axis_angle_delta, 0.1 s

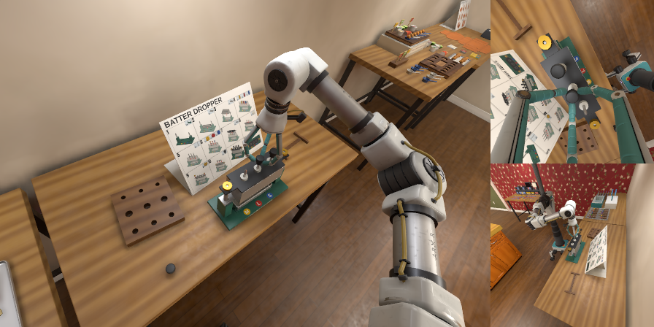R 484 -508 1092, 0 0 -100, -38 93 0, 26, tips 0 -19 198, 17 9 198, -18 10 198. Base. Camera 266 -92 1627, 34 -53 -78, -73 -67 13

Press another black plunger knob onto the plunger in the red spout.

position: -0.1 0.0 1.5; rotation: -0.87 -0.45 0.20 0.1; gripper: 3.5; thumb: 0.0 -0.7 0.0; index: 0.5 0.4 0.0; middle: -0.5 0.3 0.0
base: 0.0 0.0 0.0
